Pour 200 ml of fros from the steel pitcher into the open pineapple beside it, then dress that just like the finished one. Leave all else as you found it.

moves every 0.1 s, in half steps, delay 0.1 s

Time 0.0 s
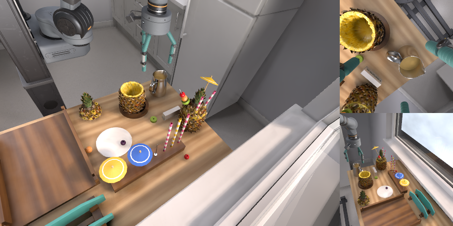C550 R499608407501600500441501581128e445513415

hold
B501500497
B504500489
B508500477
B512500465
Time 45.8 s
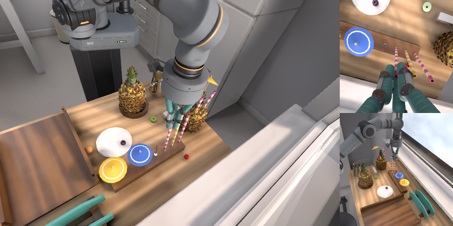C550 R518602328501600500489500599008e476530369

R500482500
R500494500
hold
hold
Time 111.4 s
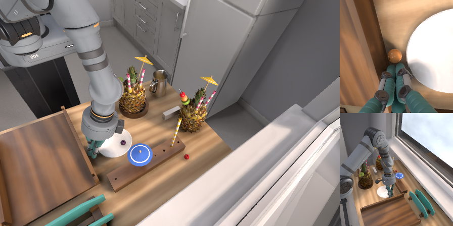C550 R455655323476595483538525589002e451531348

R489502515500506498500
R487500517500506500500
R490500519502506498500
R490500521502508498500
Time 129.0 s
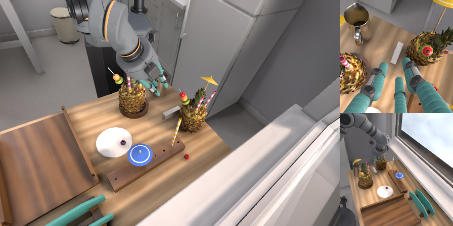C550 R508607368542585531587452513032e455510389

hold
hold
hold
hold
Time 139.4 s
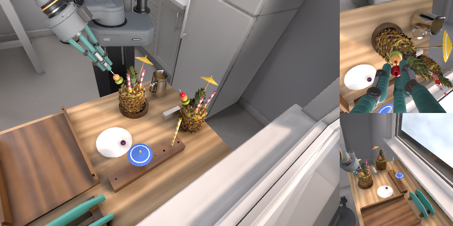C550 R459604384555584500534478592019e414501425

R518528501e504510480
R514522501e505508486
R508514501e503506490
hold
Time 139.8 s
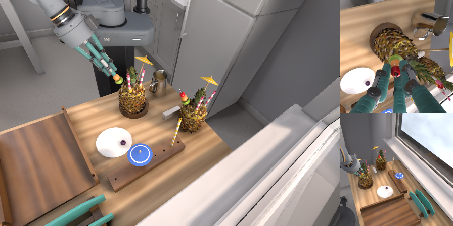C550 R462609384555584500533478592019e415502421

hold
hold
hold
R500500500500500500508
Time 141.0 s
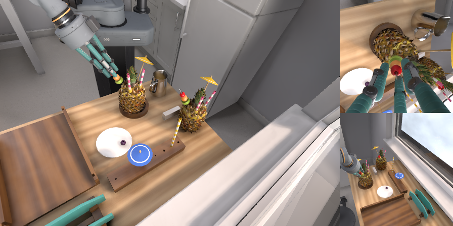C550 R462608384555584500534478592027e414502423

R472454500
R466442499
R464434499
R468428499
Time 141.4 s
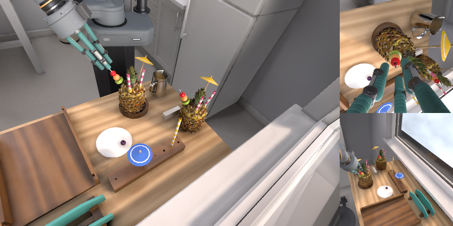C550 R455597384555584500534478592027e411500432

R474428500502500498532
R480432500
R486442499
R492458499
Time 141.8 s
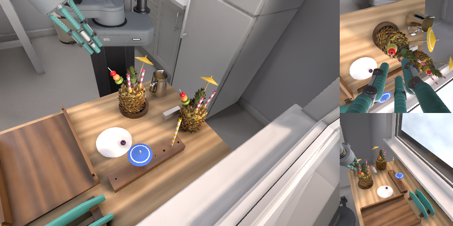C550 R450582384555583500534478591034e410499440

R498474498
R500488500
hold
hold
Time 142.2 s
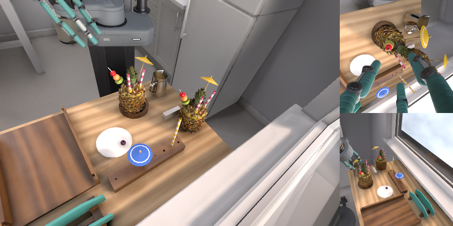C550 R449577384555583500534477591059e410499440

hold
hold
hold
hold
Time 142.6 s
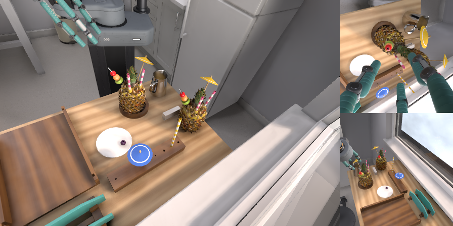C550 R449577384555583500534477591059e410499440

hold
hold
hold
hold
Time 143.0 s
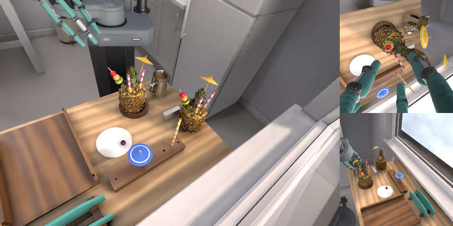C550 R449577384555583500534477591059e410499440

hold
hold
hold
hold
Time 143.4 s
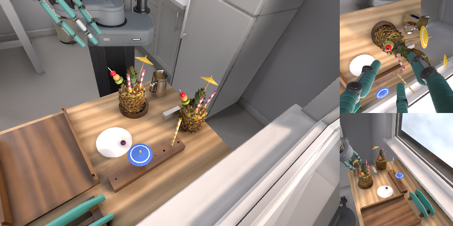C550 R449577384555583500534477591059e410499440

hold
hold
hold
hold
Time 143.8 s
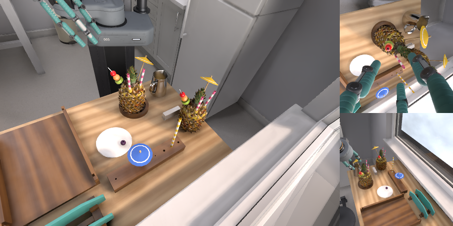C550 R449577384555583500534477591059e410499440

done
